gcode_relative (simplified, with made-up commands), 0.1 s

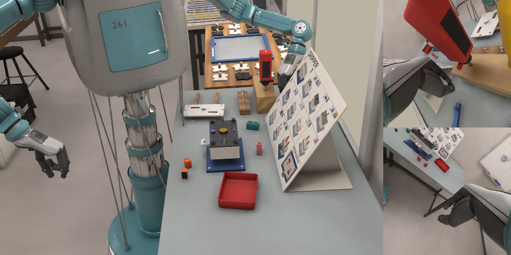R 413 -342 952, 0 0 -100, 58 82 0, 10, tips 15 29 125, 15 64 125, 7 44 74. L 216 500 879, 0 -1 -100, -53 85 -1, 1, tips 16 -36 124, 15 -61 126, 6 -44 70. Base. Camera 1409 -335 1599, -80 31 -51, 40 91 -9

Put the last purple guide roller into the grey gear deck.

T1 G91 G1 X0.0 Y0.0 Z0.0 A0.0 B0.0 C0.0 S10.0
T2 G91 G1 X3.3 Y-4.0 Z23.8 A-0.5 B-0.1 C-1.6 S0.0
